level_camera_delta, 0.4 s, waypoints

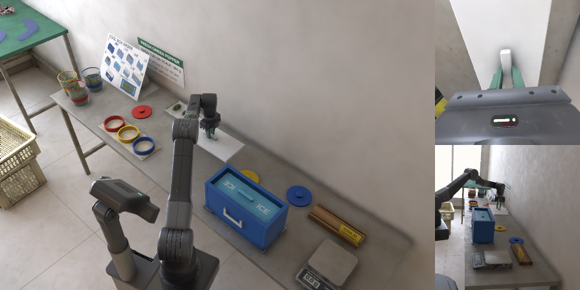R -43 1334 1398, 0 100 0, 66 0 75, 20. Base. Camera 2261, 0 71 70, 100 0 0

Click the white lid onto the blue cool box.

R516404456500500500480 B500500500
